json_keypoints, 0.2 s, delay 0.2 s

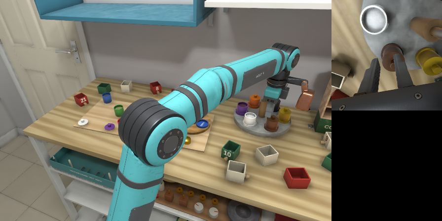R 611 -560 103, 0 0 -100, 86 -51 0, 25. Camera -154 -244 641, 82 10 -57, 8 -100 -6
{"arm": {"points": [611.0, -559.9, 223.0, 591.2, -548.3, 103.1, 630.0, -571.0, 103.0]}}

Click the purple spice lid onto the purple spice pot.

{"arm": {"points": [613.4, -451.0, 229.9, 593.8, -439.1, 110.0, 632.2, -462.6, 109.8]}}
